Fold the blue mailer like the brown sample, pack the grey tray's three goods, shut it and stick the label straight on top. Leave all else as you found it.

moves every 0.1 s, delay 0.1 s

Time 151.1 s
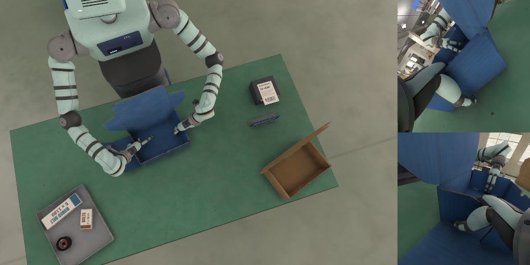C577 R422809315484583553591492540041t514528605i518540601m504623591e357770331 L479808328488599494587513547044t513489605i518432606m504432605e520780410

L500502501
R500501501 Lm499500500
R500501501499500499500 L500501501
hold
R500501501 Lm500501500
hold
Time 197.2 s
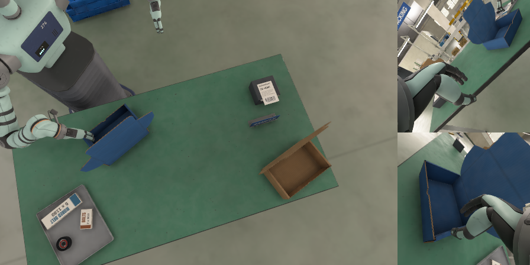C577 R373778312501600500600499491040t513513604i518565606m503566605e291776303 L448753439506598483469518593036t512486605i518436605m504437605e391724525

B481460549
B484467541
B487475532
B491482523
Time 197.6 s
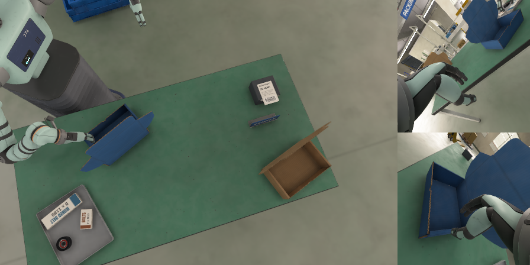C577 R373778309501600500600499505040t513513604i518565606m503566605e293776291 L429753446508598485456518588036t512486605i518436605m504437605e363724524

B495490513
hold
hold
hold
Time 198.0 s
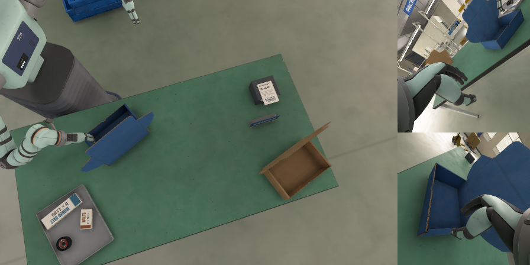C577 R373778309500600500600500508040t513513604i518565606m503566605e294776289 L425753448509598485453517586036t512486605i518436605m504437605e358724523

hold
hold
hold
hold
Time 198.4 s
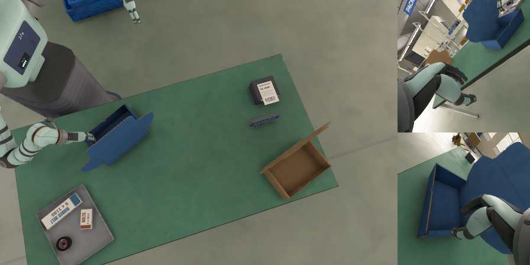C577 R373777309500600500600500508040t513513604i518565606m503566605e293776289 L425753448508598485453518586036t512486605i518436605m504437605e358723523

hold
hold
hold
hold
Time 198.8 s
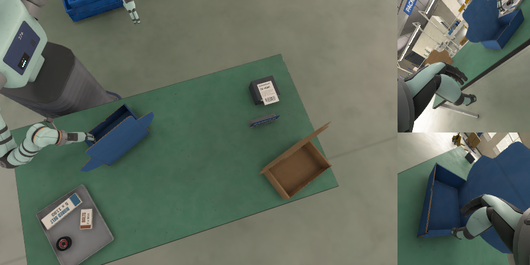C577 R374778309500600500600500508040t513513604i518565606m503566605e293776289 L426753448508598485453518586036t512486605i518436605m504437605e358723523

R498497500e502500496 L498497500e501501500
Re505501492 Le501502500
Re507503488 Le502503500
R500498499e509503485 Le502504500
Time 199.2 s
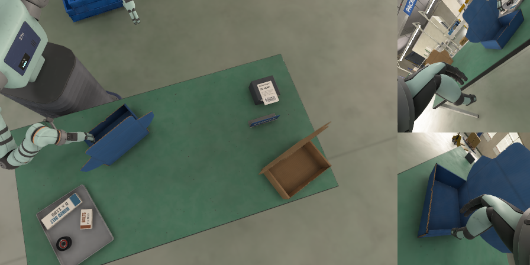C577 R373777309500600500600500508040t513513604i518565606m503566605e295777286 L425753448509598485453518586036t512486605i518436605m504437605e359724523

Re509502483 L499497500e502506500
Re510501482 Le502508500
Re509501483 Le502509499
Re508500485 L498498500e503510499
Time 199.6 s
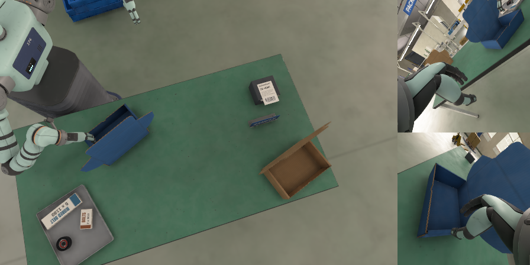C577 R373777309500600500600500508040t513513604i518565606m503566605e299778278 L426753448508598485453517586036t512486605i518436605m504437605e359727523

R499499500e507500488 L499499500e503510499
Re505501491 Le503509499
hold
L498499500
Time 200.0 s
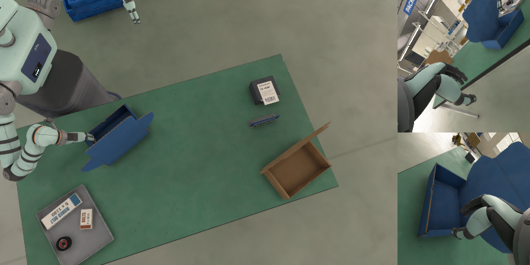C577 R374778309500600499600500508040t513513604i518565606m503566605e301777274 L426753448508598485453518586036t512486605i518436605m504437605e360731523

hold
hold
hold
hold
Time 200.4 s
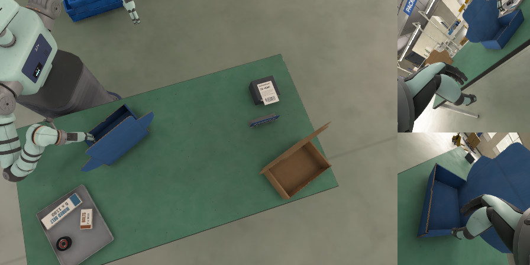C577 R373777309501600500600500508040t513513604i518565606m503566605e301777274 L425753448509598485453518586036t512486605i518436605m504437605e360731523

R484500484500506500500t500496501i500505500m500504500
R468501468500513500500t500490501i500510500m500510500e457504502
R462501462500515500500t500486500i500515500m500515500e450503506
R462501462500515500500t500488500i500512500m500512500e444490505
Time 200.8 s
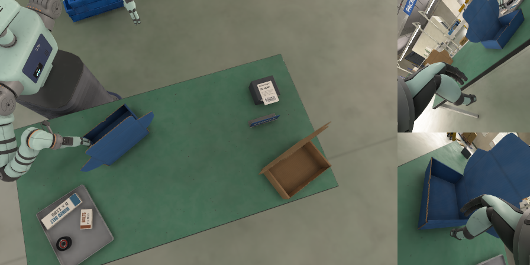C577 R365778300501600500600499496054t512506605i518573606m503572605e285778276 L426753448508598485453518586036t512486605i518436605m504437605e360732523

R463501462499515501500m500507500e446489508
R463501462499515501500e456500515
R463501462500515500500e464506521
R466501465500514500500e471507520
